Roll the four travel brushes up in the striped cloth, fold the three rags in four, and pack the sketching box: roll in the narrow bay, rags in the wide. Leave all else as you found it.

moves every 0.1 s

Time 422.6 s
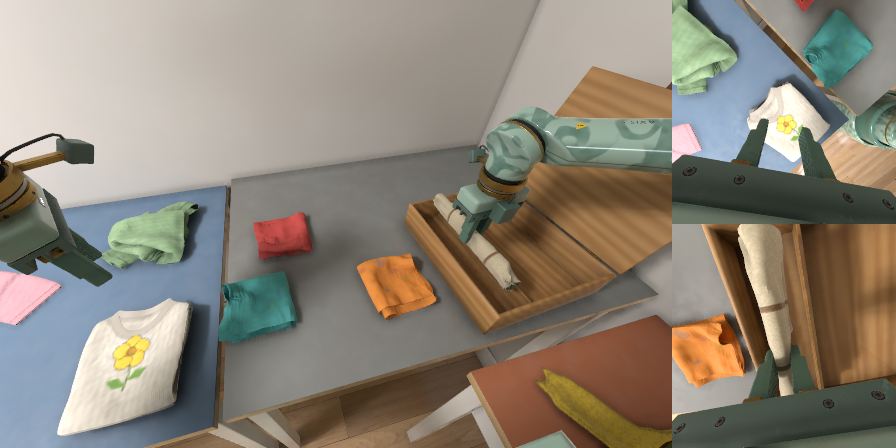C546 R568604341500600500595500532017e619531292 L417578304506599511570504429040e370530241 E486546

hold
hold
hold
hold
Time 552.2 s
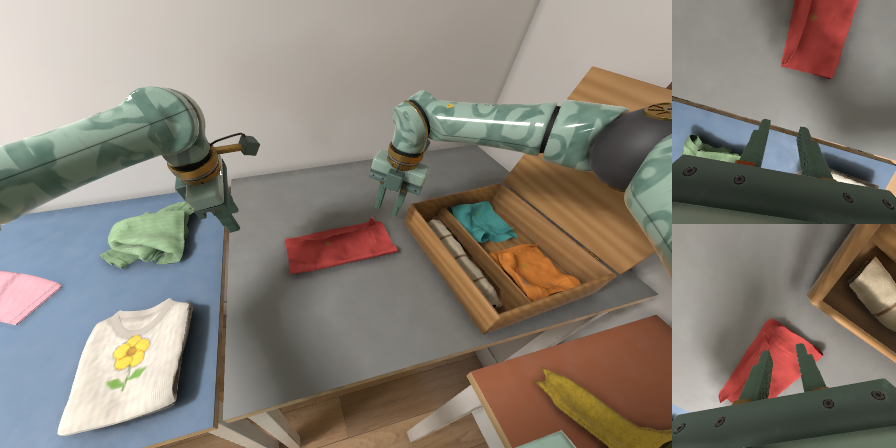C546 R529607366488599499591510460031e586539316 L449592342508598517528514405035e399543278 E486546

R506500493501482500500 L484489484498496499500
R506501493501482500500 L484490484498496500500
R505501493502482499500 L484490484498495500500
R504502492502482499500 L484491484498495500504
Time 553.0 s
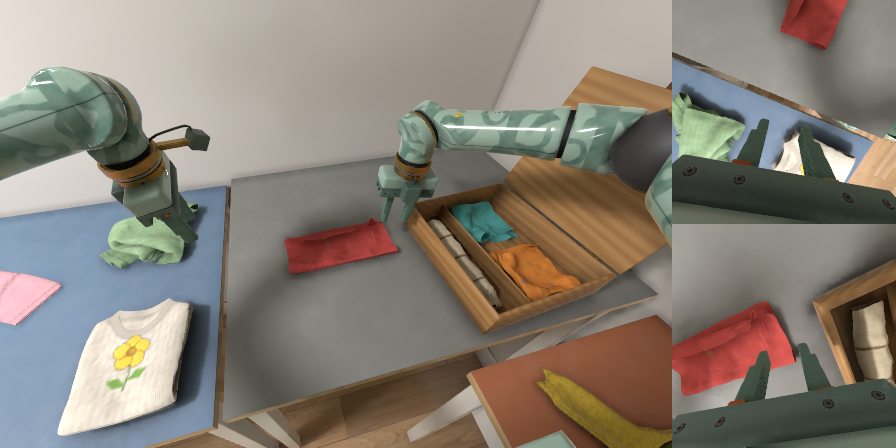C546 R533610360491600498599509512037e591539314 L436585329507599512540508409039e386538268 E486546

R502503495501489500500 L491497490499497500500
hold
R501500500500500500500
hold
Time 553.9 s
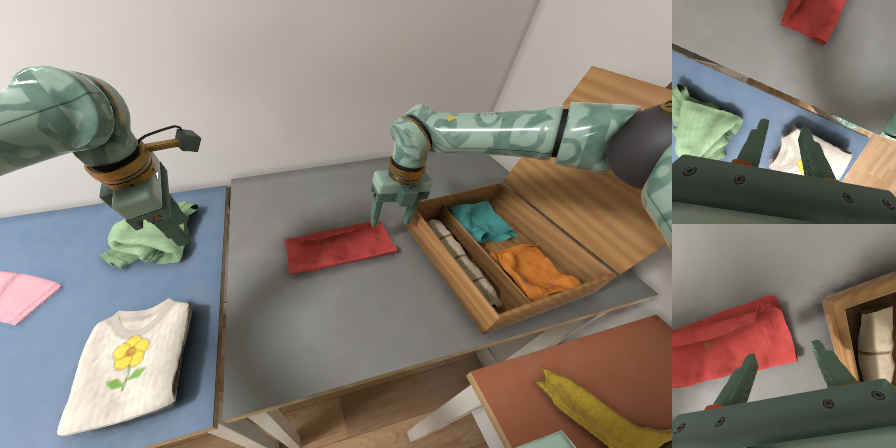C546 R529611358494600499598507519077e588538315 L434585328507599512542508410039e384537266 E486546

R475505493501497496528
R478506494501497496500
R479508495501497497500
R480513496501498498500
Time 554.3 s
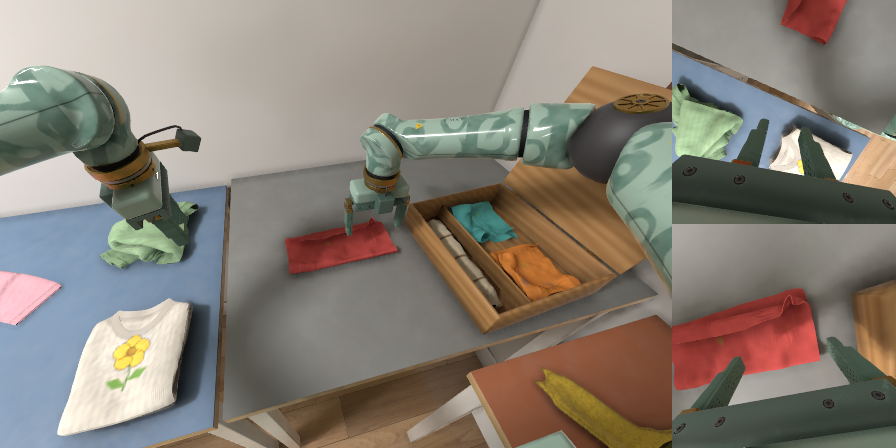C546 R520613356499600500597501524105e579538318 L434585328507599512542508410039e384537266 E486546

R480518497500499499503
R483520500
R487519502
R492513503
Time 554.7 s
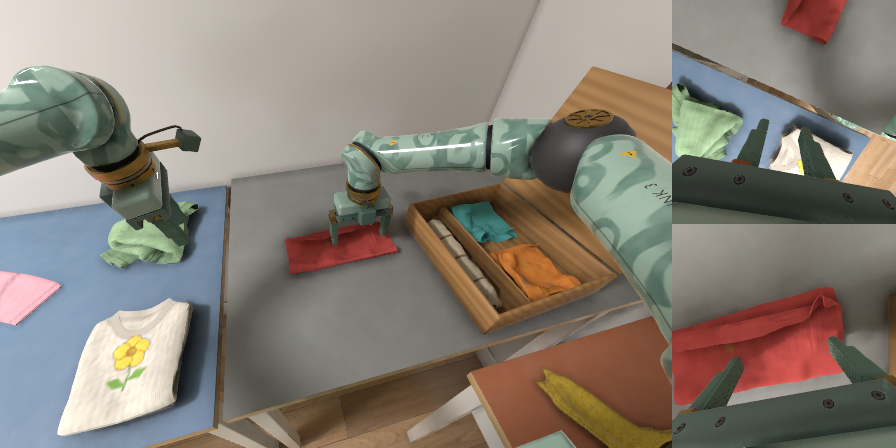C546 R513621356500600500597500525108e571543319 L434585328507599512542508410039e384537266 E486546

R496507504
R498503506
R498502507
R498498508
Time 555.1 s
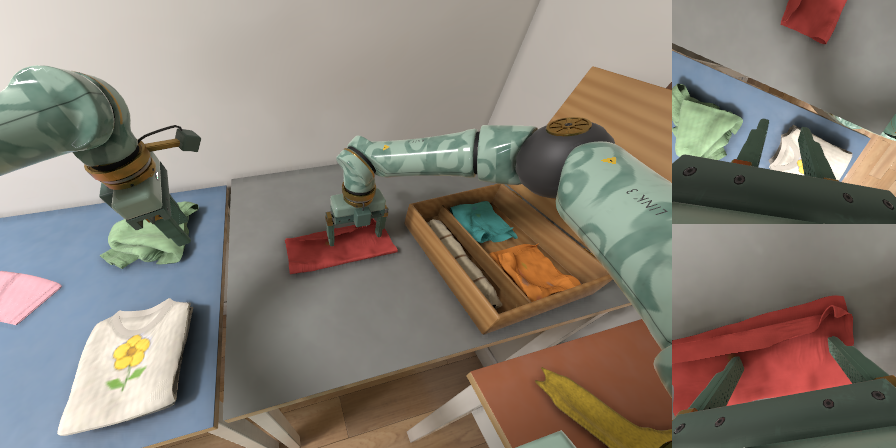C546 R511624358500600500597500525108e568545320 L434585328507599512542508410039e384537266 E486546

R498495509
R498493510
R497494510
R497496510
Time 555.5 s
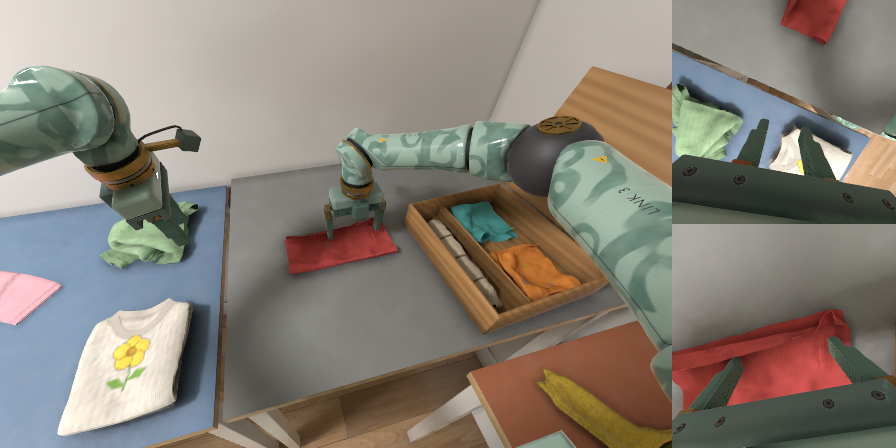C546 R510622362500600500597500525108e565545320 L434585328507599512542508410039e384537266 E486546

R498500510
R498502509
R498503509
R497503508
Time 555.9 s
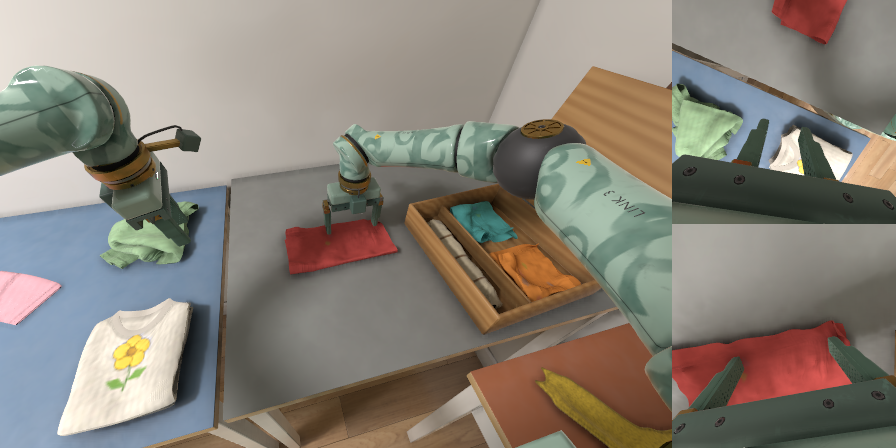C546 R509622366500600500597500525108e561546320 L434585328507599512542508410039e384537266 E486546

R497503506
R496502504
R495501503
R493500500
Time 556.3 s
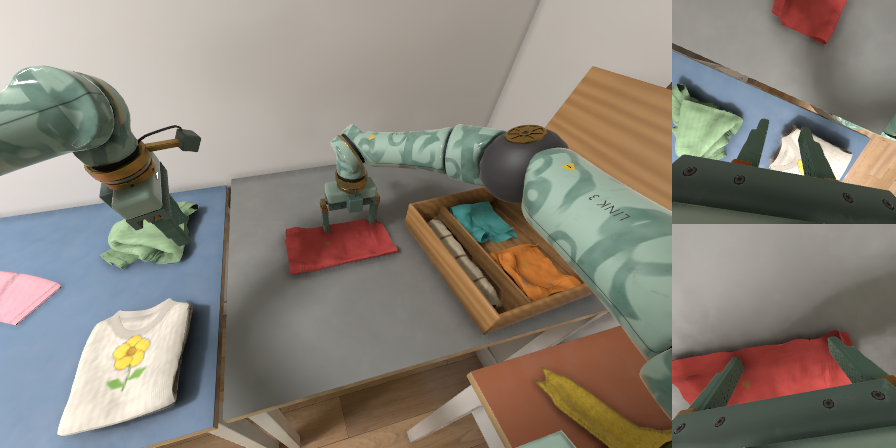C546 R507623369500600500597500524108e557548320 L434585328507599512542508410039e384537266 E486546

R490500497
R486499496
R482499496
R480499495
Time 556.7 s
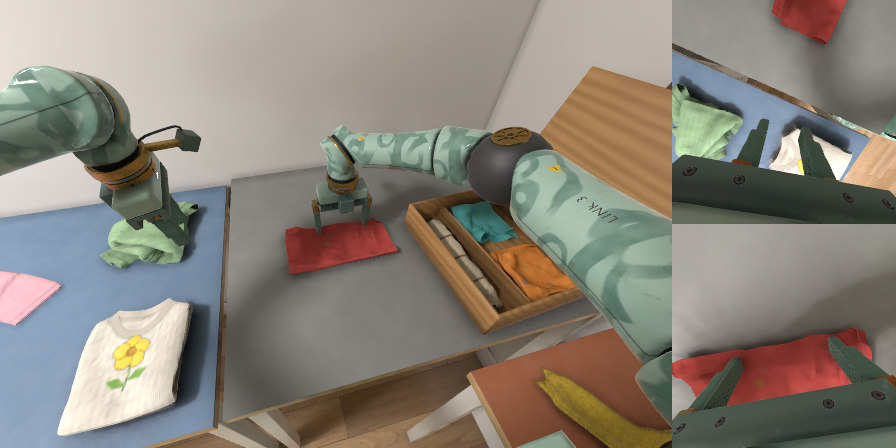C546 R502623368500600500597500525108e552548320 L434585328507599512542508410039e384537266 E486546

R481500494
R481499494
R481499494
R481499494
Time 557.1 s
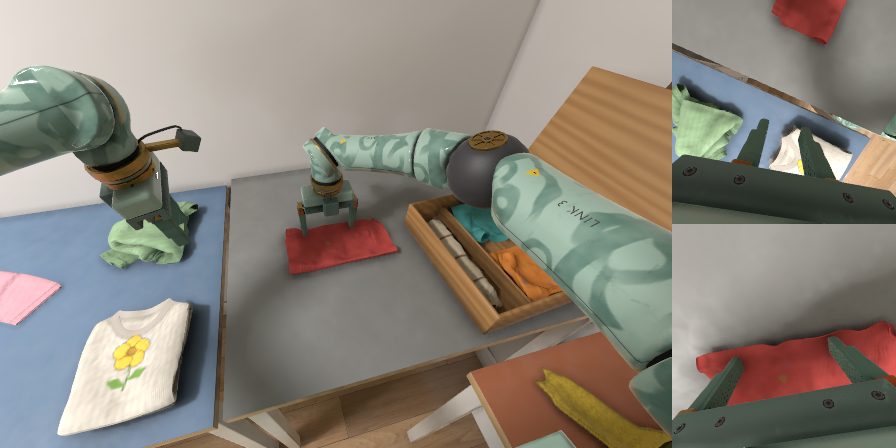C546 R494623366500600500597500525108e546549319 L434585328507599512542508410039e384537266 E486546

R481500494
R484500495
R489499496500500500496
R496492498
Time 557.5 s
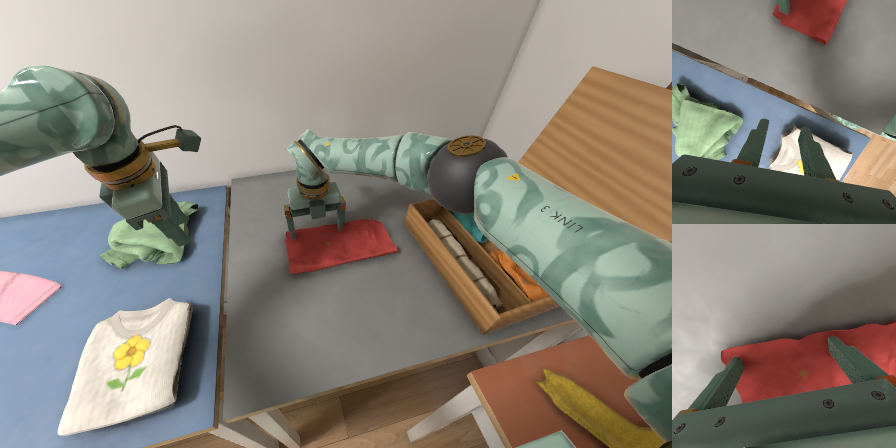C546 R487623363500600500597500525104e540549318 L434585328507599512542508410039e384537266 E486546

R499484499500500500496
R502478500
R503476499500500500491
R508480499500500501500
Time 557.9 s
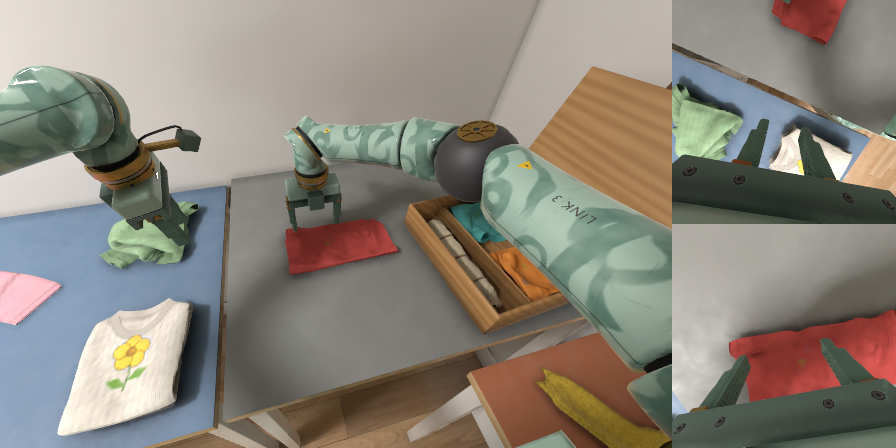C546 R487616363500600500597500525091e542544319 L434585328507599512542508410039e384537266 E486546

R514485499500501502492
R524488498500501502500
R532489497499501503491
R537490496499501503500
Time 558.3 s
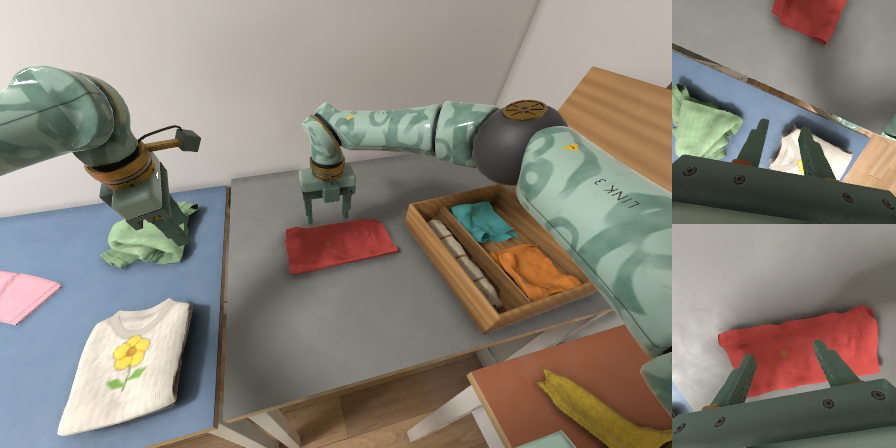C546 R496610362497600500597503523074e555540320 L434585328507599512542508410039e384537266 E486546

R539492496499502502491
R538494496499502502500
R535496497499501502493
R532498498499500502500
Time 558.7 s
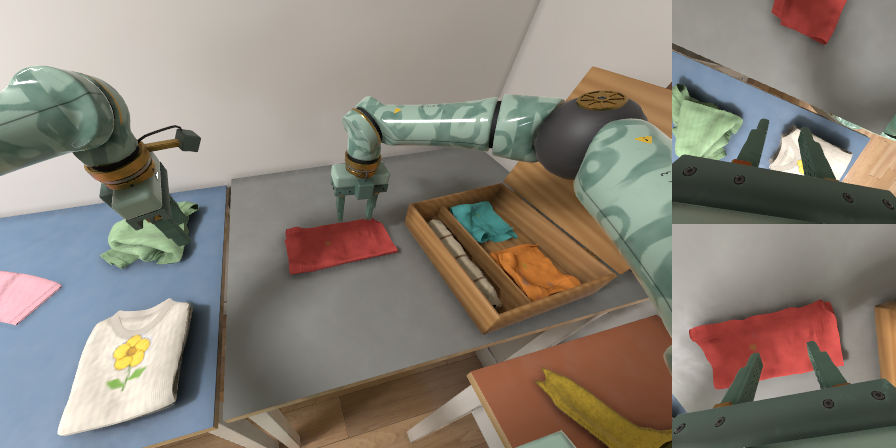C546 R512608361493600499597507521058e572538319 L434585328507599512542508410039e384537266 E486546

R528499498499500501492
R525500498499500501500
R524501499500500501493
R524503499500500501500
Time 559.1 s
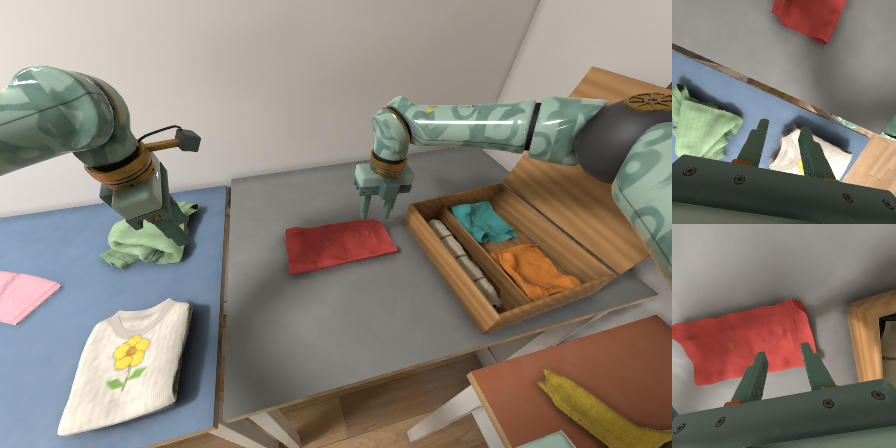C546 R523608361491600498597509521043e582538317 L434585328507599512542508410039e384537266 E486546

R523504499499500501493
R521505499
R519506499500500501500
R512504499
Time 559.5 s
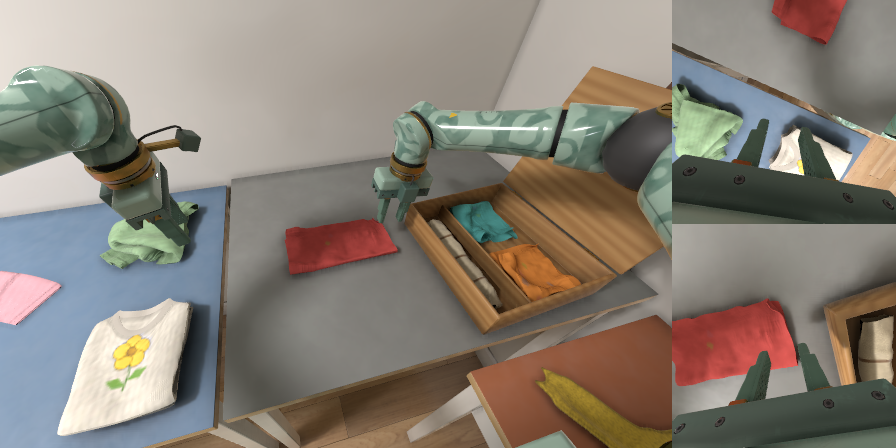C546 R532610361490599498597510521036e590539314 L434585328507599512542508410039e384537266 E486546

hold
hold
hold
hold
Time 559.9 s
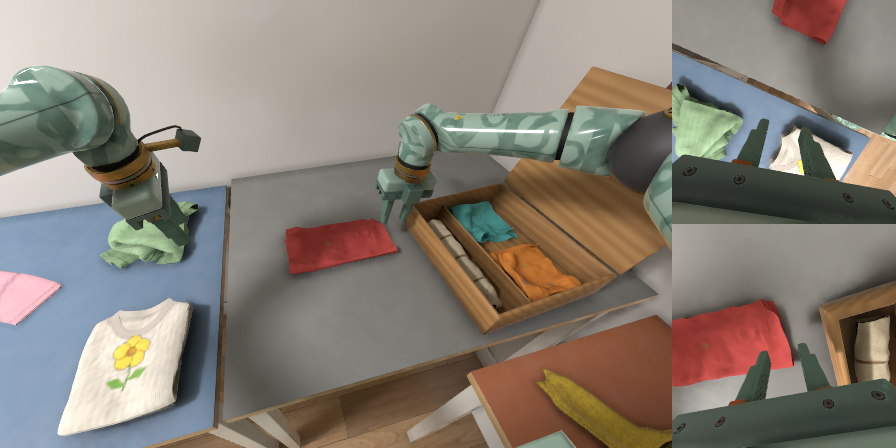C546 R533611361490599498597511521036e591539314 L434585328507599512542508410039e384537266 E486546

R497509500500499498500
R493518500500498497503
R491521499501498497500
R493518499501498497500
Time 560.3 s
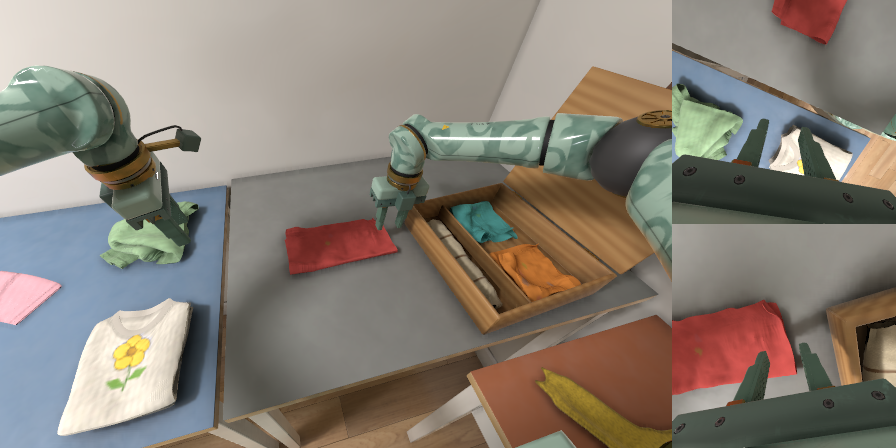C546 R530617361493600498597507523039e587542315 L434585328507599512542508410039e384537265 E486546

R497515499
R498513499
R499511499
R499510499
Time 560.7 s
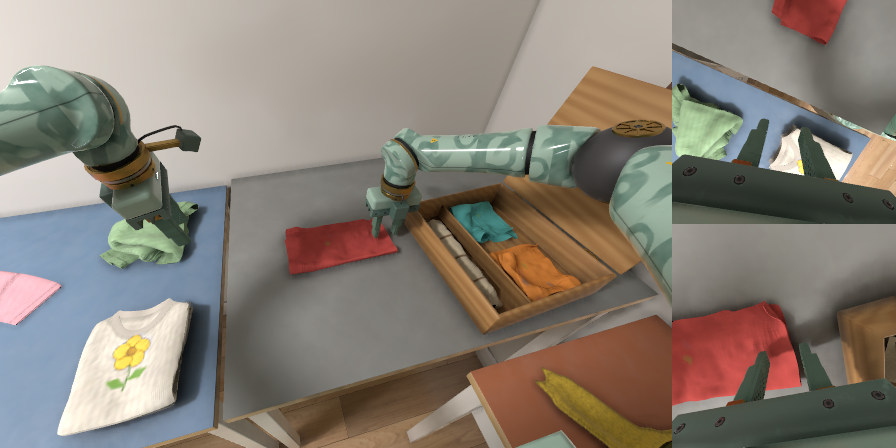C546 R529622361495600498597506524039e584545316 L434585328507599512542508410039e384537266 E486546

R500509499
R500507499500500500494
R499504499
R498501499500500501496
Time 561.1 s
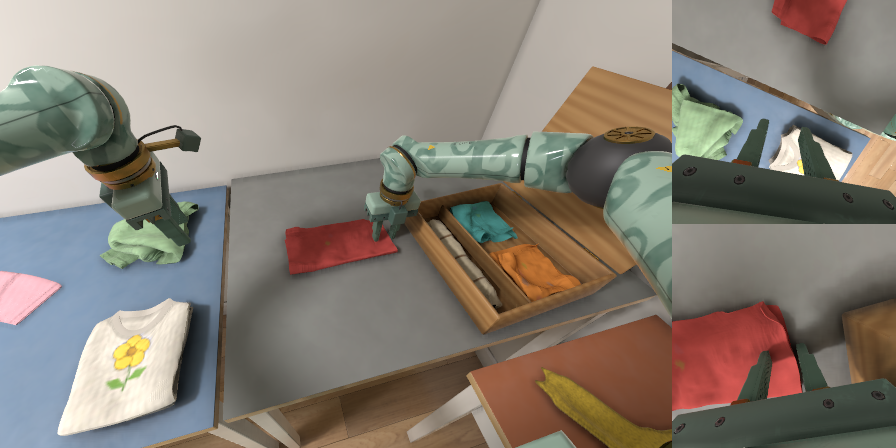C546 R529625361495600498597505524033e583546316 L434585328507599512542508410039e384537266 E486546

R497501499
R497501499500500501496
R496501498
R496501498500499501495
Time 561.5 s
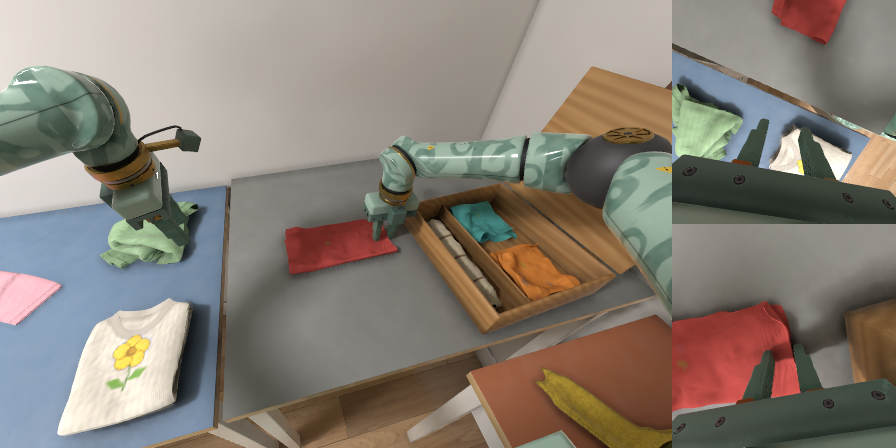C546 R528625360494600499597506524026e583546316 L434585328507599512542508410039e384537266 E486546

R496501498499499502500 L500499500
R498501499499500502496
R497501499
R497501499500500502495
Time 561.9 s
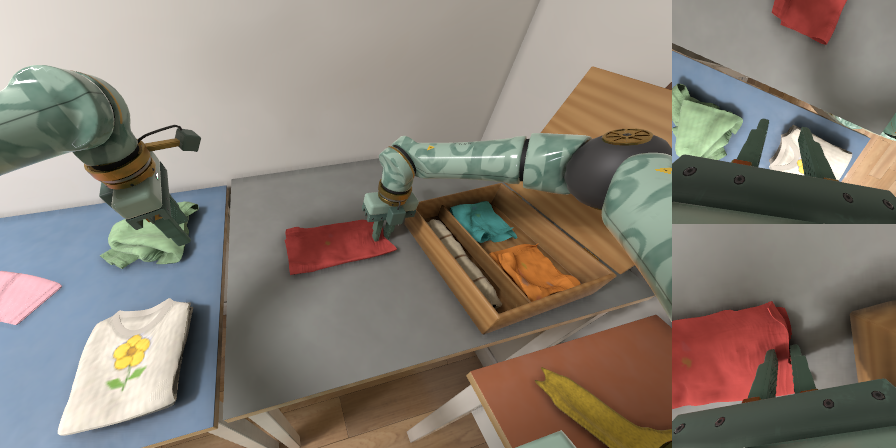C546 R527625360492600498597508524018e583547316 L434584328507599512542508410039e384537266 E486546

R496501499
R498501499500500502496
R497502498
R498502499500500500495
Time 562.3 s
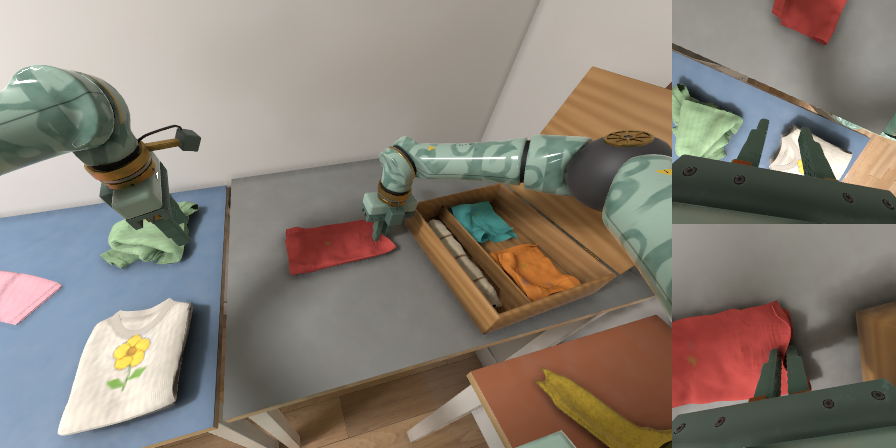C546 R526625360490599498596511524009e584547316 L434584328507599512542508410039e384537266 E486546

R497502499
R497502499
hold
hold
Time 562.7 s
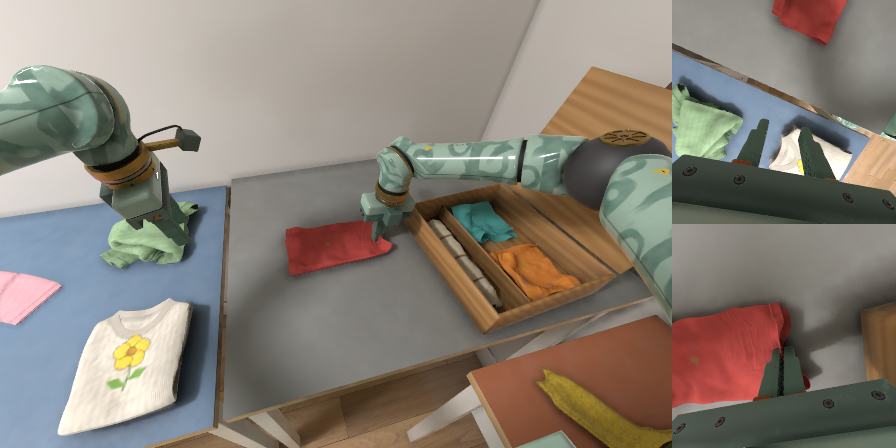C546 R525625360490599498596510524003e583547316 L434584328507599512542508410039e384537266 E486546

R500502499499500500490
hold
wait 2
R500500499
R500498499
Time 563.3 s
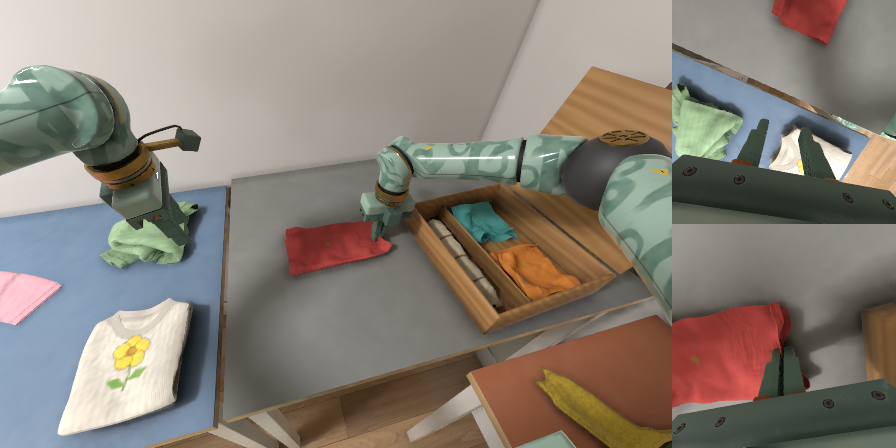C546 R525625359490599497596510524003e583547317 L434584328507599512542508410039e384537266 E486546

R501495500
R501492500
R499490500501500499500
R498488499501500497500
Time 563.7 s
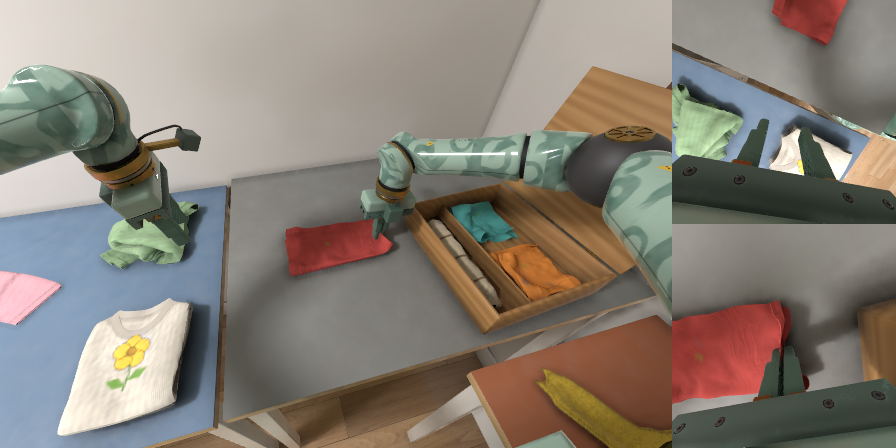C546 R525623359490600497597510524003e583546316 L434584328507599512542508410039e384537266 E486546

R496486498501500496500
R495485498501500497500
R497490499
R499495500500500499500
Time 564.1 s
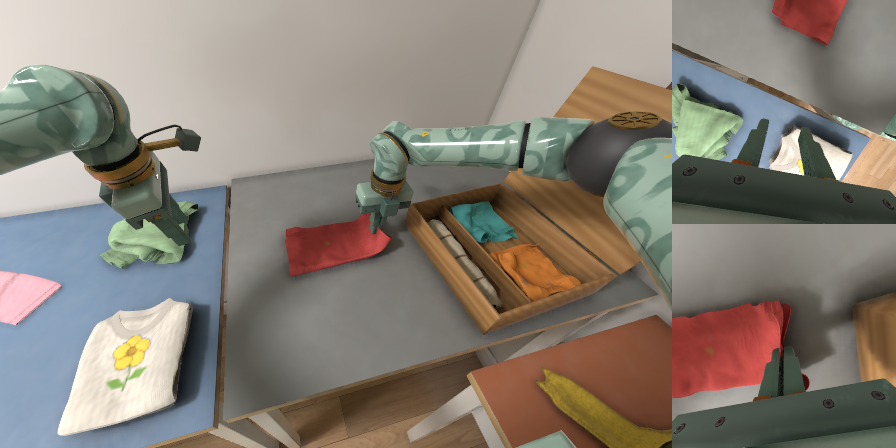C546 R523617359494600499597506524003e582542317 L434584328507599512542508410039e384537266 E486546

hold
hold
hold
R494490498501499499500 L495497491499498500500
